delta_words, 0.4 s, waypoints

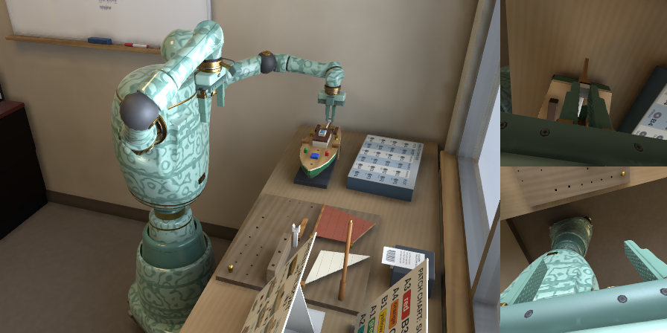R -113 522 1230, 0 100 0, -33 0 -94, 110. L 344 829 1850, 1 100 0, 95 0 -33, 13. Base. Camera 1800, 0 50 87, 100 1 0

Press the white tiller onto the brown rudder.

R right 0 L up 1 near 1 open 15 B500500500
